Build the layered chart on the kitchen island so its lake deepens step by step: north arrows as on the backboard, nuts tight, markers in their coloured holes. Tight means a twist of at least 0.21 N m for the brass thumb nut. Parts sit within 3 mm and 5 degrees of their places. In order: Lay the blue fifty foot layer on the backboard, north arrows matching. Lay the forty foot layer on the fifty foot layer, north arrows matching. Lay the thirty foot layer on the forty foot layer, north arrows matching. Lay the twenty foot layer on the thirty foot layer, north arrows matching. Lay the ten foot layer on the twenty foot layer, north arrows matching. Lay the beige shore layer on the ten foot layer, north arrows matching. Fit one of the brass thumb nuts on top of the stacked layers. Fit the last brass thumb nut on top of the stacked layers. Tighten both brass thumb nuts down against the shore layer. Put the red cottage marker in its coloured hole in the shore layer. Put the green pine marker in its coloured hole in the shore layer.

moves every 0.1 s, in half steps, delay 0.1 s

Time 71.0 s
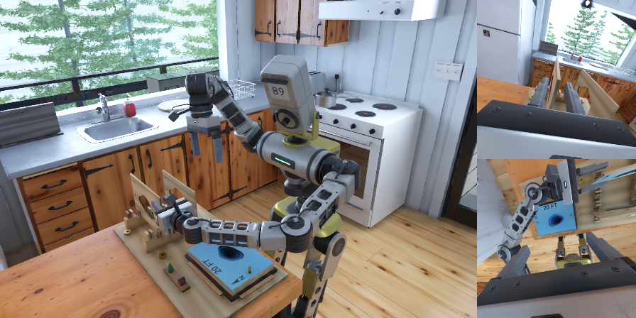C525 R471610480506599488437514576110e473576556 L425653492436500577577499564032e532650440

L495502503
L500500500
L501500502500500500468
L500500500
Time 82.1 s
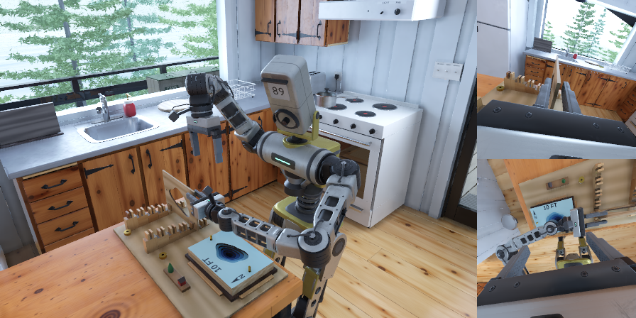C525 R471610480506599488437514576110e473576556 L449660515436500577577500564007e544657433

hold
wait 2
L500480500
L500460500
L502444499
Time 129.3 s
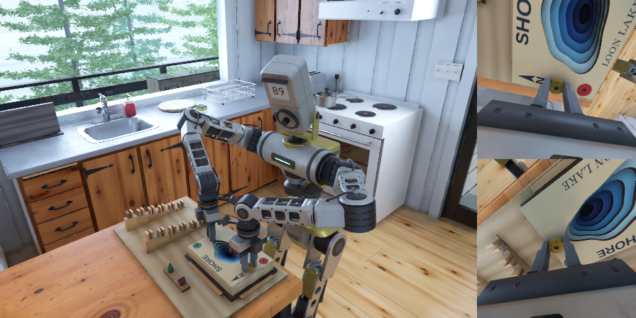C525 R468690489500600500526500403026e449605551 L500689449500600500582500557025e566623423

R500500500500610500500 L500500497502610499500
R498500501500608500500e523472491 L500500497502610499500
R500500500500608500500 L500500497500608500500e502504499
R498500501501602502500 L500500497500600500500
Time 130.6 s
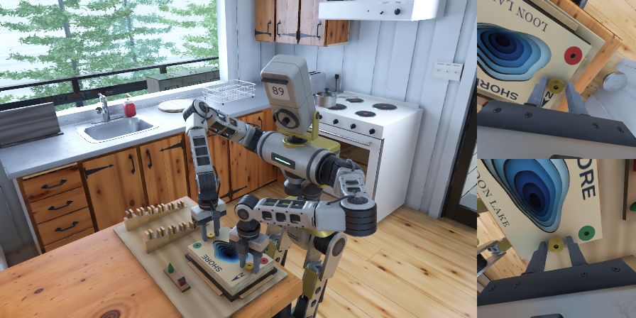C525 R467690489500600500421500439038e456596548 L500689449500600500584500446038e567625423

R498500501500392500500 L498500501500392500500
R498500501500392500500 L498500501500390500500
R500500500500390500500 L500500500500390500500e500488503
R502500499500390500500 L502500499500392500500
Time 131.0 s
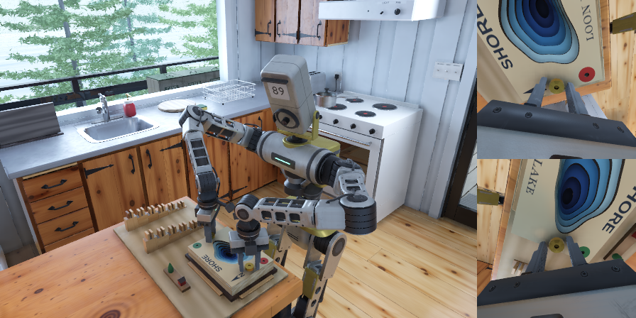C525 R467690489500600500489500401038e451601550 L500690449500600500597500524038e566624423

R500500500500392500500 L500500500500392500500
R500500500500392500500 L500500500500390500500
R500500500500390500500 L500500500499390498500
R500500500500390500500e491516504 L500500500499392498500e497488502
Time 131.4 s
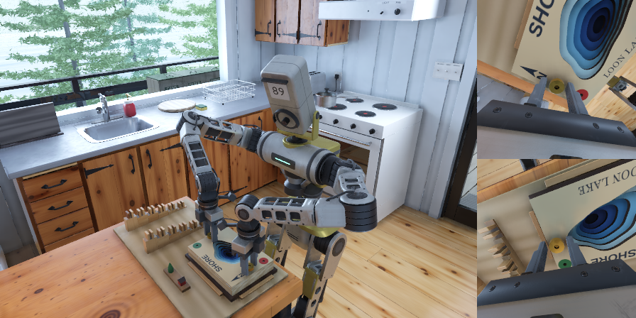C525 R468690489500600500566500425038e448607552 L500689449500600500548500588038e566622423

R500500500500392500500 L500500500500392500500
R500500500500392500500 L500498500500390500500
R500502500500392500500 L500500500500390500500
R500500500500390500500 L500500500500390500500e498488504
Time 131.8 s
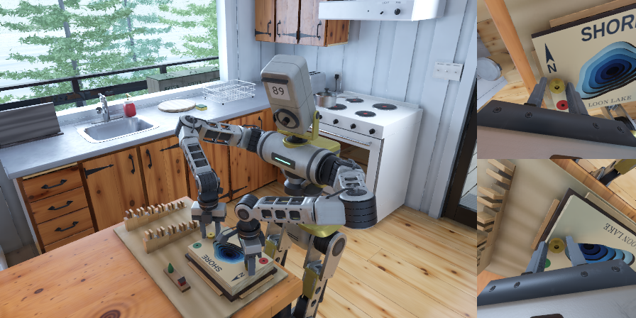C525 R467690489500600500600500497038e445611553 L500689449500600500469500595038e566620424

R500500500500390500500 L500500500500392500500
R500500500500392500500e495512503 L500498500499392498500
R500500500500392500500 L500500500499390498500
R500500500500390500500 L500500500500390500500
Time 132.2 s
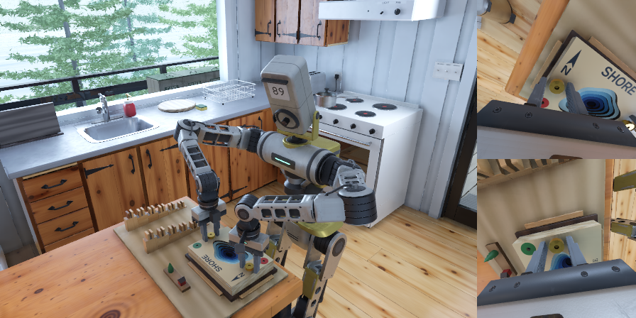C525 R467690489500600500571500571038e444615554 L500689449500600500409500542038e566618424

R500500500502390499500 L500500500500392500500e500488503
R500500500500392500500 L500500500500392500500
R500500500500392500500 L500500500500390500500
R500500500500398500500e497510502 L501500502499398498500
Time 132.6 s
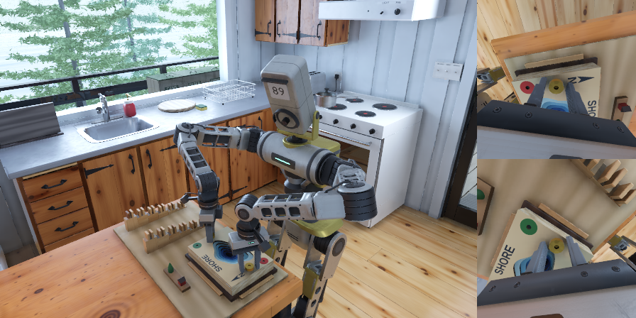C525 R467690489500600500496500600038e442618554 L500689449500600500407500462038e566616425

R500500500500436500500 L500500500499436498500
R500500500500478500462 L500500500500478500462
hold
R500500500500500500500
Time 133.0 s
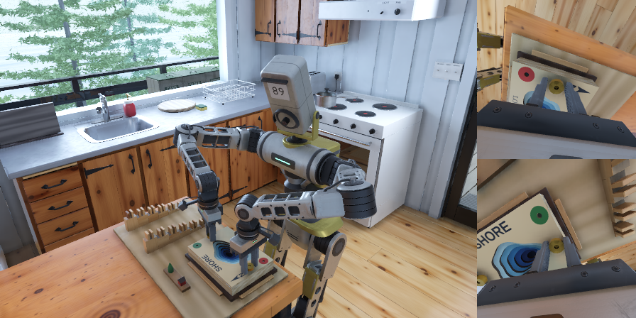C525 R467690489500600500459500591027e442620555 L500689449500600500429500430026e565615425

L500500500500500500500
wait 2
R500500500500546500500 L500500500500546500500
R500500500500592500500e505486497 L500500500500592500500e502504499
R500500500500608500500 L500500500500608500500
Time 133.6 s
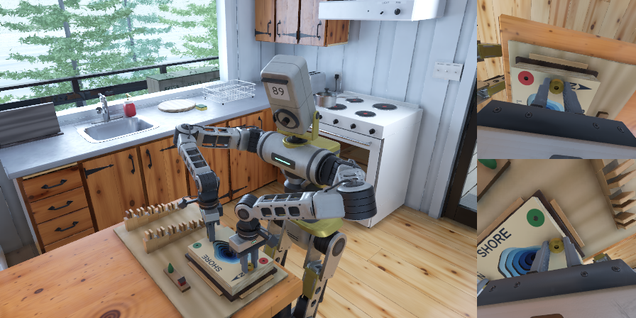C525 R467690489500600500481500598027e442620555 L500689449500600500414500448026e565616425

R500500500500608500500 L500500500500608500500
R500500500500608500500 L500500500500608500500
R500500500500610500500e507482495 L500500500500610500500
R500500500500610500500 L500500500500610500500
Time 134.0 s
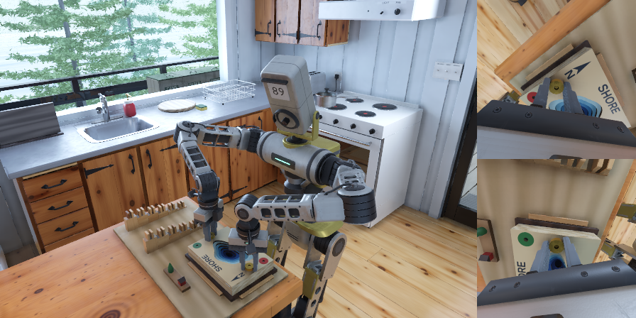C525 R467690489500600500558500581027e443617554 L500689449500600500404500527026e565618424

R500500500500610500500 L503500500500610500500e502504499
R500500500500610500500 L503500500502610499500
R500500500500608500500e509480496 L503500500502608499500
R499500498500608500500 L502500499500608500500
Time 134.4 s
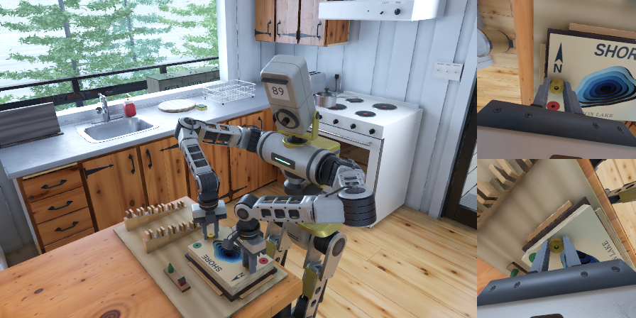C525 R468690489500600500599500512027e444613553 L500689449500600500454500589026e566619424

R499500498500610500500 L502500499500610500500
R499500498500610500500 L502500499500610500500e502504499
R499500498500610500500 L503500498502608499500
R499500498500610500500e514476495 L503500498500608500500
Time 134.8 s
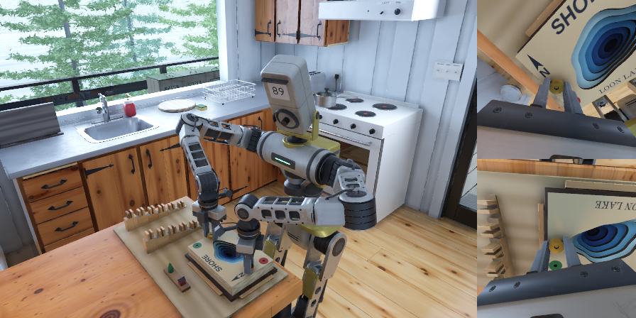C525 R468690489500600500577500436027e446609552 L499689449499600500534500594026e566621423

R499500498500610500500 L503500498500610500500
R499500498500608500500 L502500499499610498500
R499500498500608500500 L500500497499610498500e502500499
R500500500500610500500 L500500497500610500500
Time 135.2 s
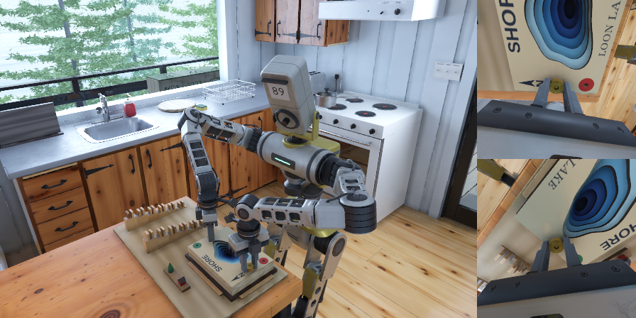C525 R468690489500600500505500400027e449604551 L500690449499600500592501539026e566624423

R500500500500610500500 L500500497500608500500
R500500500501608502500 L500500497500608500500
R500500500501602502500 L500500497500602500500
R500500500500564500500 L500500497500564500500e500498500
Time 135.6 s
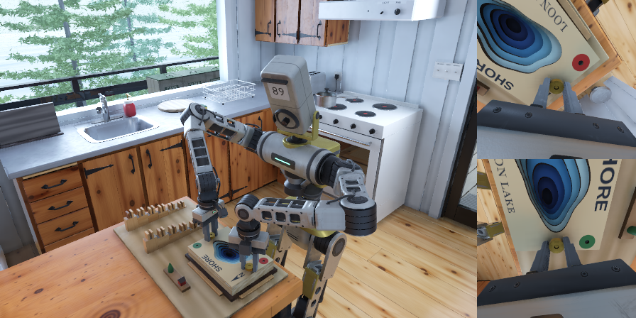C525 R468690489500600500431500428027e453599550 L500690449500600500591500460026e566625423

R500500500500522500511 L500500497500522500512
hold
L500498497
hold
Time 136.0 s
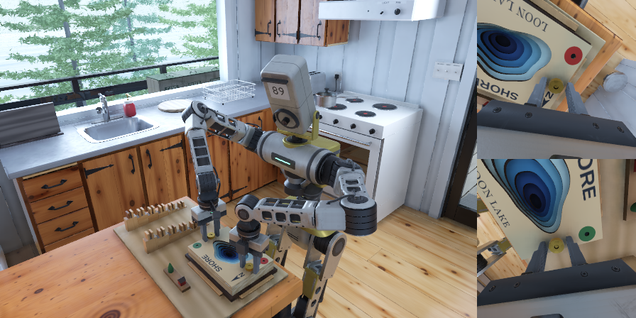C525 R468690489500600500418500442038e455597549 L500690449500600500582500443038e567625423

hold
hold
R500500500500454500500 L500502500500454500500
R500500500500410500500 L500502500500410500500
R498500501500394500500 L498500501499392498500
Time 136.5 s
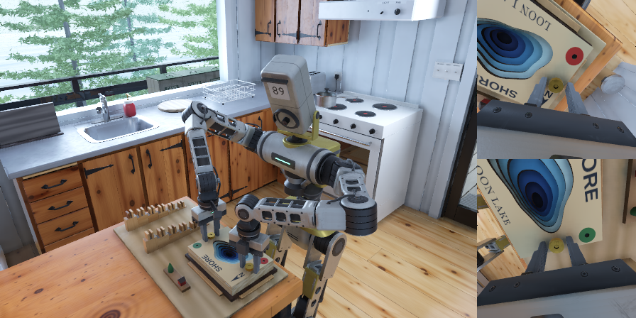C525 R468690489500600500427500432038e454598549 L500689449500600500589501455038e567624423

R499500498500392500500 L500500500499390498500e497490502
R500500500500390500500 L500500500500390500500
R500500500500390500500e487518506 L500498500500392500500
R500500500500390500500 L500500500500392500500
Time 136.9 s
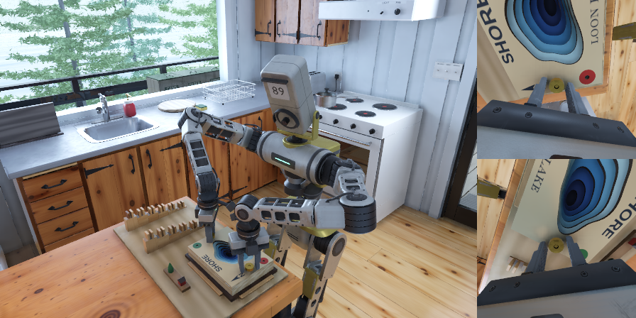C525 R467690489500600500499500400038e449604551 L500689449500600500594500534038e566623423

R500498500500392500500 L500500500498392501500
R500500500500392500500 L500500500498390501500e500488503
R500500500500390500500 L500500500500390500500
R500500500500390500500 L500500500500390500500
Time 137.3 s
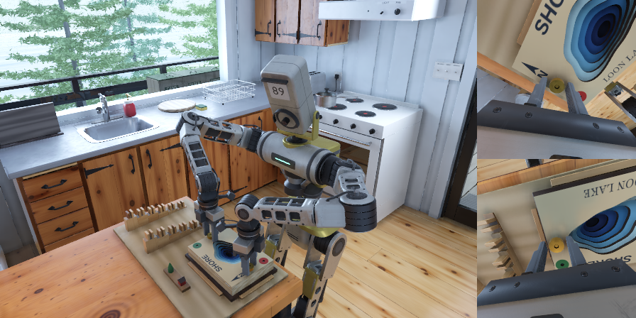C525 R467690489500600500573500432038e447608552 L500689449500600500539500592038e566622423

R500500500500392500500 L500500500500392500500
R500500500499392498500e493514505 L500498500500392500500e495488503
R500500500499390498500 L500500500500390500500
R500500500500390500500 L500500500500390500500
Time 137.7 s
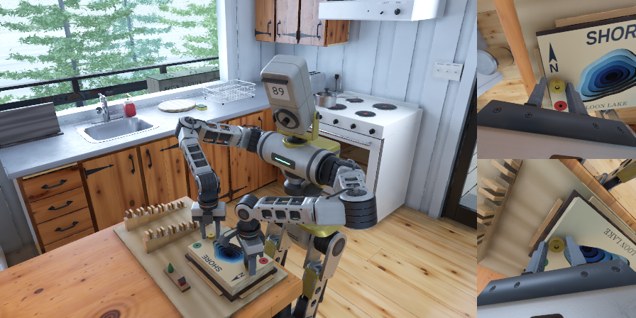C525 R467690489500600500600500507038e445613553 L500689449500600500459500591038e566620424

R500500500500392500500 L501500502500392500500
R500500500500392500500 L500500500499392498500e498484504
R500500500500390500500 L500500500499390498500
R500500500500390500500e497510500 L498498501500390500500
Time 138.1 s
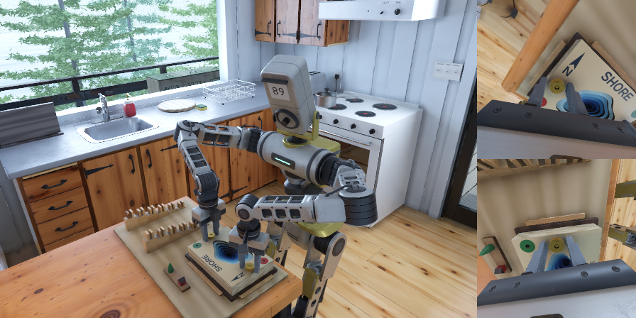C525 R467690489500600500563500578038e443617554 L500689449500600500405500533038e566618424

R499500498500392500500 L500500500500392500500
R500500500500392500500 L500500500500392500500
R500500500500398500500 L500500500500398500500
R500500500500436500500 L500500500500436500500
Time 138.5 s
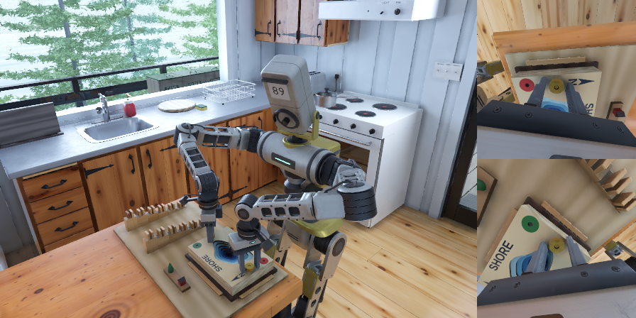C525 R467690489500600500486500599038e442619554 L500689449500600500412500453038e565616425

R500500500500478500462 L500500500500478500462
L500500500500496500500
R500500500500500500500
hold
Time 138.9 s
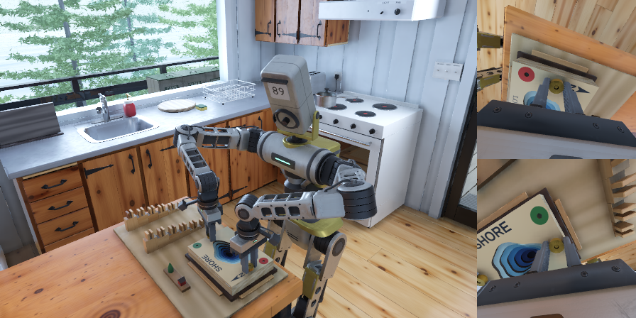C525 R467690489500600500458500591027e442621555 L500689449500600500429500430027e565615425

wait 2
R500500500500546500500e503488498 L500500500500546500500e498500501
R500500500500592500500 L500500500500592500500
R500500500500608500500 L500500500500608500500
R500500500500608500500 L500500500500608500500
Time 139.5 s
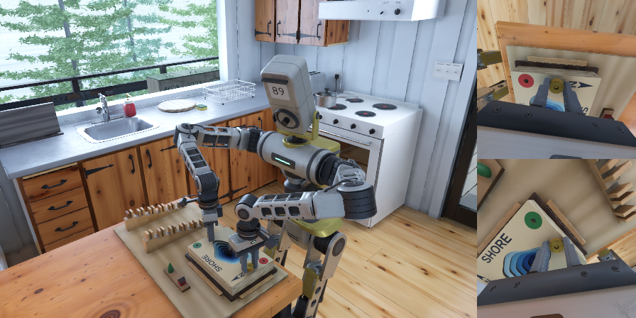C525 R467690489500600500491500600027e442619554 L500689449500600500410500457027e565616425

R500500500500608500500e506482498 L500500500500610500500e502506499
R500500500500610500500 L500500500500610500500
R500500500500610500500 L500498500500610500500
R502500499500610500500 L502498499500610500500
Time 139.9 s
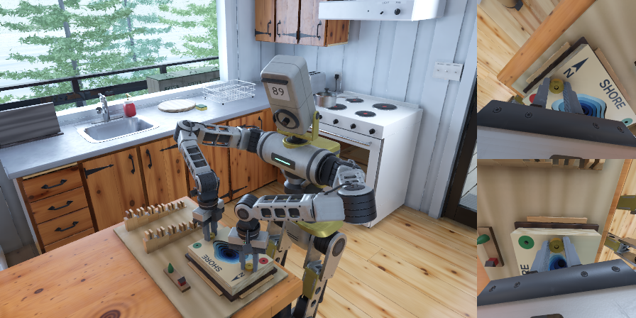C525 R467690489500600500566500575027e443616554 L500689449500600500407500537027e566618424

R500500500500610500500 L502498499500608500500e503506498
R499500498500608500500e510478493 L502498499500608500500
R499500498500608500500 L502498499502610499500
R499500498500610500500 L502498499502610499500
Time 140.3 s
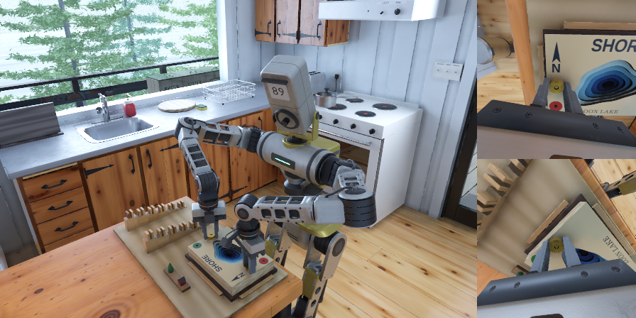C525 R468690489500600500600500502027e445612553 L500689449500600500463500593027e566620424

R500500500500610500500 L502498499500608500500
R500500500500610500500 L502498499500610500500e500502500
R498500501500610500500 L502498499500610500500
R498500501500610500500e515474494 L502498499500610500500
